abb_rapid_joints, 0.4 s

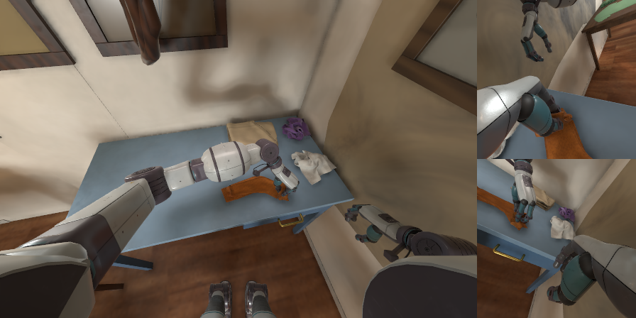R joints -32 16 38 138 45 -73 -13, 270 -446 903, 0 1 -100, 100 3 0, 46, tips 21 25 153, 30 91 155, 6 91 155. L joints 54 14 -76 91 80 -65 -53, 449 -213 840, -3 -4 -100, 46 89 -5, 1, tips 21 -43 154, 30 -64 155, 6 -64 155. Torso joints 569. Base. Head 0 52. Camera 101 0 1542, 62 0 -79, 0 -100 0
T_ROB_R: MoveAbsJ [-32.3,16.5,38.3,138.4,44.8,-72.8,-12.7], vmax, fine, tool0;
T_ROB_R: g_MoveTo 45.9;
T_ROB_R: Set_thumb [20.8,24.9,153.1];
T_ROB_R: Set_index [30.1,91.1,154.7];
T_ROB_R: Set_middle [5.7,91.3,154.5];
T_ROB_L: MoveAbsJ [54.1,14.5,-75.9,91.1,80.1,-65.4,-53.1], vmax, fine, tool0;
T_ROB_L: g_MoveTo 0.6;
T_ROB_L: Set_thumb [20.7,-42.9,154.2];
T_ROB_L: Set_index [30.1,-63.8,155.3];
T_ROB_L: Set_middle [6.1,-64.1,154.7];
Set_torso [568.9];
Set_base [0.0,0.0,0.0];
Set_head [0.1,52.1];

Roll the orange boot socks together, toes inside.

T_ROB_R: g_MoveTo 46.0;
T_ROB_R: Set_thumb [21.0,25.4,153.2];
T_ROB_R: Set_index [30.0,91.3,154.8];
T_ROB_R: Set_middle [5.6,91.0,154.6];
T_ROB_L: MoveAbsJ [49.2,16.5,-69.9,88.0,91.6,-63.5,-65.7], vmax, fine, tool0;
T_ROB_L: g_MoveTo 0.0;
T_ROB_L: Set_thumb [23.0,-64.6,147.3];
T_ROB_L: Set_index [29.1,-49.9,150.3];
T_ROB_L: Set_middle [6.1,-58.9,152.1];
Set_base [0.1,0.0,0.0];
Set_head [0.2,52.1];
